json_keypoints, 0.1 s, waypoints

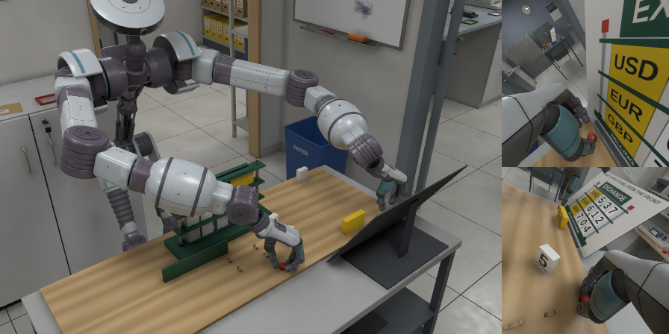R 888 46 33, 0 0 -100, 63 78 0, 15, tips 21 38 154, 30 75 155, 5 73 154. L 910 491 67, 0 0 -100, -16 -99 0, 32, tips 21 -31 153, 30 -84 155, 6 -84 155. Base. Camera 1683 -665 988, -69 52 -51, 60 80 0
{"right": {"points": [887.9, 46.1, 153.1, 876.7, 32.9, 33.1, 898.6, 59.9, 33.1], "thumb": [21.3, 38.5, 153.7], "index": [30.0, 74.7, 155.2], "middle": [5.5, 72.5, 154.3]}, "left": {"points": [909.4, 491.1, 187.2, 905.7, 464.9, 67.2, 914.3, 516.6, 67.1], "thumb": [21.1, -31.4, 153.1], "index": [29.8, -83.8, 154.6], "middle": [5.8, -84.4, 154.7]}, "base": [0.0, 0.0, 0.000]}

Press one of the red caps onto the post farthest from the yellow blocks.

{"right": {"points": [887.9, 46.0, 153.2, 881.6, 38.6, 33.2, 894.2, 54.1, 33.2], "thumb": [21.9, 43.6, 152.5], "index": [29.9, 70.8, 154.2], "middle": [6.0, 71.4, 154.0]}, "left": {"points": [909.1, 492.0, 187.3, 905.4, 465.7, 67.3, 914.0, 517.7, 67.2], "thumb": [21.1, -31.0, 153.3], "index": [29.8, -84.0, 154.6], "middle": [5.8, -84.6, 154.7]}, "base": [0.2, -0.1, 0.000]}
